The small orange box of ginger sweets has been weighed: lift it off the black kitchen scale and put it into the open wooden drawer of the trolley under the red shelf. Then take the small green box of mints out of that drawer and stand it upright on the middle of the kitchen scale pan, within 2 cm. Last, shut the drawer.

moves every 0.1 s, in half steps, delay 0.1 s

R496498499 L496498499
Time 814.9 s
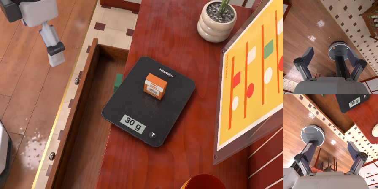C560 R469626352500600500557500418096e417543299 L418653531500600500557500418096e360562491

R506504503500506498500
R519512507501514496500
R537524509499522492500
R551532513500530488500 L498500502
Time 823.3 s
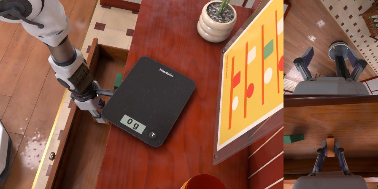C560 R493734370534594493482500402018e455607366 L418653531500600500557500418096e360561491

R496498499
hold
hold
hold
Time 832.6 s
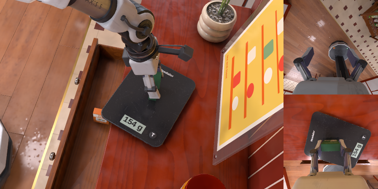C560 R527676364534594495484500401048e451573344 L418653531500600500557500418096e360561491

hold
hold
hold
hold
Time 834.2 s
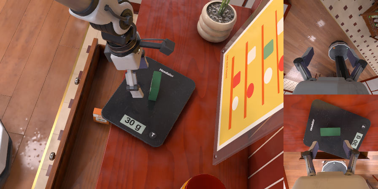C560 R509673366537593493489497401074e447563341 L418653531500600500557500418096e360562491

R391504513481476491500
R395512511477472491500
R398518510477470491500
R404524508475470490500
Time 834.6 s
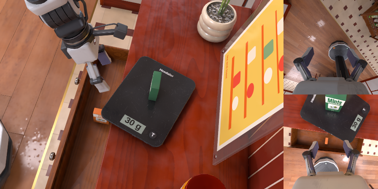C560 R490675368544589488505484402074e443557346 L418653531500600500557500418096e360562491

R410534507475470490460
R418548507477470489460
R426560506477472489460
R437572503477472489460
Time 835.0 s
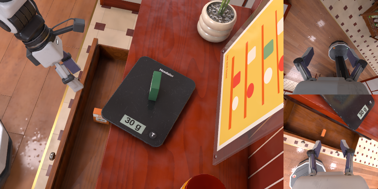C560 R472687370556581483525464410025e443563365 L418653531500600500557500418096e360562491

R443582502477470491465
R449592501477470491500
R454600499477470489500
R462604499479472489500
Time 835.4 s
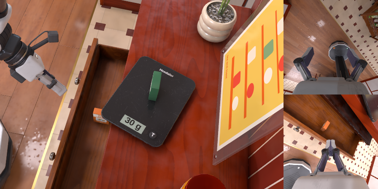C560 R462707370566573483540447425000e445587385 L418653531500600500557500418096e360562490

R470606498481476489500
R482604497485480492500
R492600497489484494500
R501586496492488497500
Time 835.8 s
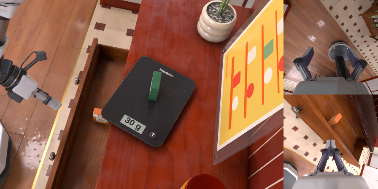C560 R459726370572568485545438436000e443616393 L418653531500600500557500418096e360562490

R505570497494492497500
R505548497496494497500
R502530498
R502512498
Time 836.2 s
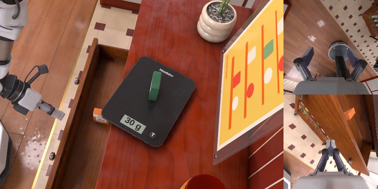C560 R460738370574566486547435440000e442628391 L418653531500600500557500418096e360562491

R500502498
hold
R498498500
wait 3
R500500498
hold
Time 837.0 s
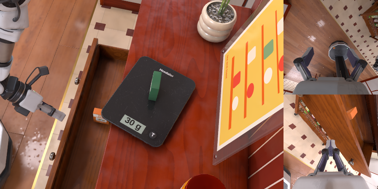C560 R461738370573567486547436440000e442628391 L418653531500600500557500418096e360562491

R500500498
hold
hold
hold
R513496496498498500500
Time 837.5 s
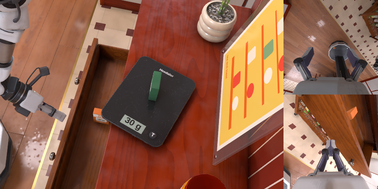C560 R461739369573567486547436440000e442628391 L418653531500600500557500418096e360562491

R529496494
R544496490
R552496489
R567496485
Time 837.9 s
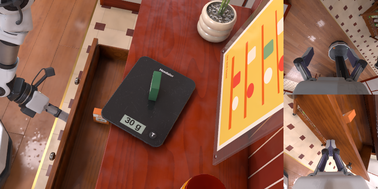C560 R468738368573567486548435441000e446626385 L418653531500600500557500418096e360562491

R579498483
R585498482
R585498482
R583496484
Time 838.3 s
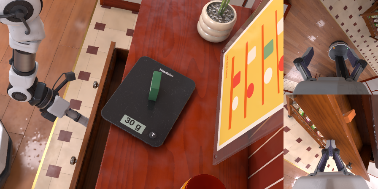C560 R485738365573567486548435441000e451624375 L418653531500600500557500418096e360562491

R581496483500500500500
R573496486
R560496488
R544496492
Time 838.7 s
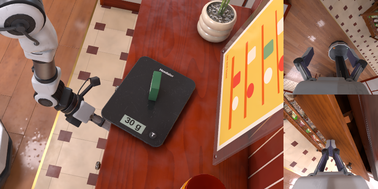C560 R501738362573567486548435441000e453624368 L418653531500600500557500418096e360562491

R529496494
R519496495
R513496496
R508496497
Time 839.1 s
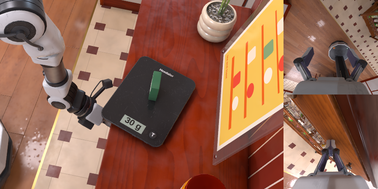C560 R508738361573567486548435441000e454624366 L418653531500600500557500418096e360562491

R504498499
R502498498
R502498498
hold
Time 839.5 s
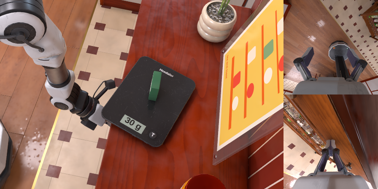C560 R509738361573567486548435441000e454624366 L418653531500600500557500418096e360562491

R502498500
R502498500
R502498500
R502498498
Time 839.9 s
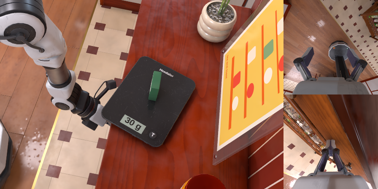C560 R510738360573567486548435441000e454625366 L418653531500600500557500418096e360562491

hold
R502498498
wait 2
R479490503
R454482510500500500540
R427476514500500500540
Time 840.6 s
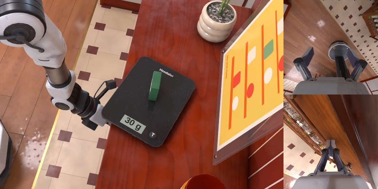C560 R507737361573567486548435441000e454622367 L418653531500600500557500418096e360562491

R415472516500500500540
R419474515500500500540
R432478512500502500540
R452484507500502500540
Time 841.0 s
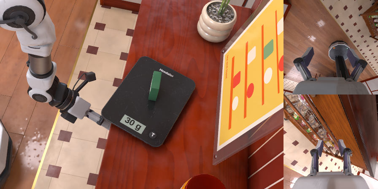C560 R490732364573567487548436441077e453617372 L418653531500600500557500418096e360562491

R469490506500500500519
R484494502
hold
hold
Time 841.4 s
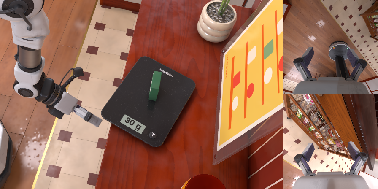C560 R486731365573567487548436441096e452616374 L418653531500600500557500418096e360562491

hold
hold
hold
hold
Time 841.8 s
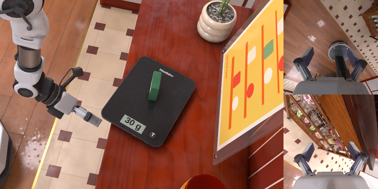C560 R486731365573567487548436441096e452616374 L418653531500600500557500418096e360562491

hold
hold
hold
hold
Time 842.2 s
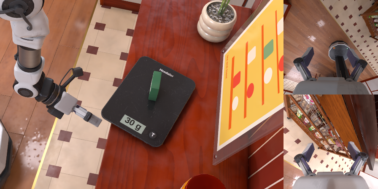C560 R486731365573567487548436441096e452616374 L418653531500600500557500418096e360562491

done
